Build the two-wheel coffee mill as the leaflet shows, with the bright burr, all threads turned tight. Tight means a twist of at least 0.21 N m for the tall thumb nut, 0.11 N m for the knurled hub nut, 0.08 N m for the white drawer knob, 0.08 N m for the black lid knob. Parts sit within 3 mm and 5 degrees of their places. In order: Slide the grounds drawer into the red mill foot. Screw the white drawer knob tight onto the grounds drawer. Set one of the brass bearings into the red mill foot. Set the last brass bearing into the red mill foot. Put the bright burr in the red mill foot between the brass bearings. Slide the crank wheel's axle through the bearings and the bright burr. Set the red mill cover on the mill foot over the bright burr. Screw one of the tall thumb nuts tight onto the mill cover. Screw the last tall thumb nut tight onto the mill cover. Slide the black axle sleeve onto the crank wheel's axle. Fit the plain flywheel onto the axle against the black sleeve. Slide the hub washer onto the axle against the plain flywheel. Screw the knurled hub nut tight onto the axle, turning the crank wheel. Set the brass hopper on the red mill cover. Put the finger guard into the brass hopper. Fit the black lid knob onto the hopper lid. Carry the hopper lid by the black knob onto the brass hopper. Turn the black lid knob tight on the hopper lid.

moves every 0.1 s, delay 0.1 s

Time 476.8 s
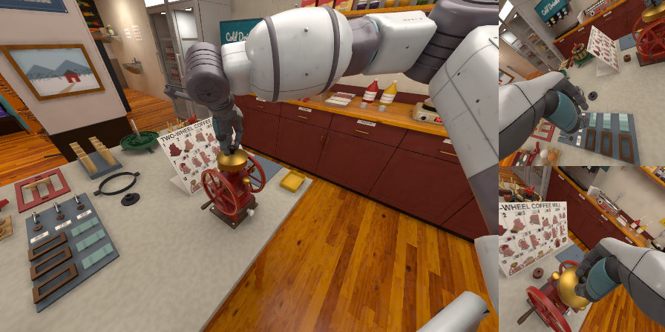C538 R485570367499600499536501593023t521537653i534576654m508585654e590501337 L352567313499600500481499402014t522459654i534425655m509425655e335543179 E478537

Rm501499500
Rm500497500
R500497500t501495500i500504500m500502500
R500491500t501492500i500508500m500507500
R501482500t500489500i500510500m500510500
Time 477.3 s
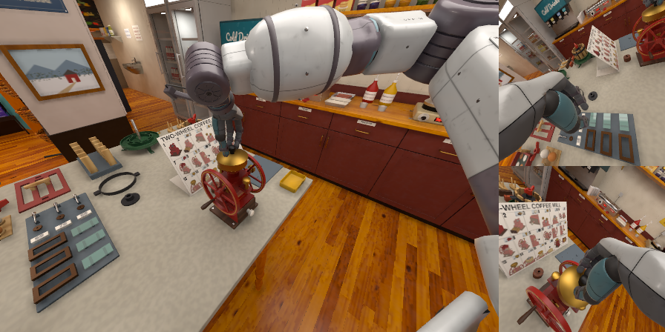C538 R485568367499600499536501593039t521529653i534587654m509590654e590501337 L352567313499600500481499402014t522459654i534425655m509425655e335543179 E478537

R503474501t500489500i500511500m500510500
R514469504m500506500e515489490
R531470508m500502500e531493485
R546473512e544497480
R553475513
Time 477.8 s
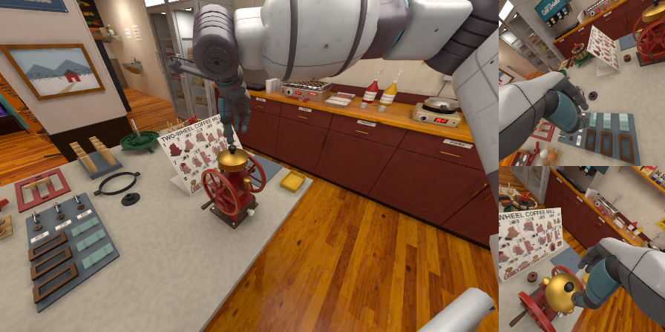C538 R495555369499600499536501593060t521518653i534598654m509599654e601498331 L352567313500600500481500402014t522459654i534425655m509425655e335543179 E478537

R551476513
R545479511
R534484509
R522489506e518502489
R512494503
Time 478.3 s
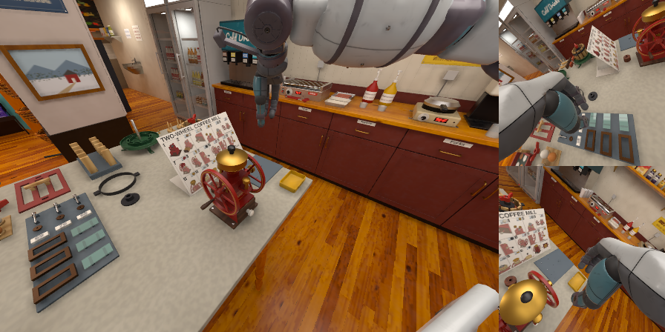C538 R515546374498600499536502593060t521518653i534598654m509599654e617501323 L352567313499600500481500402014t522459654i534425655m509425655e335543179 E478537

R505497501
hold
hold
hold
hold
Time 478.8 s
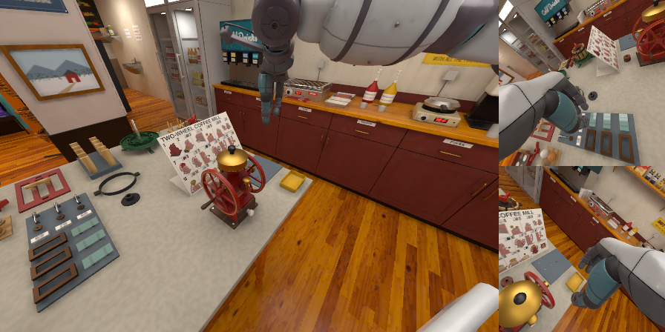C538 R517545374498600499536502593060t521518653i534598654m509599654e619501321 L352567313499600500481499402014t522459654i534425655m509425655e335543179 E478537

hold
hold
hold
hold
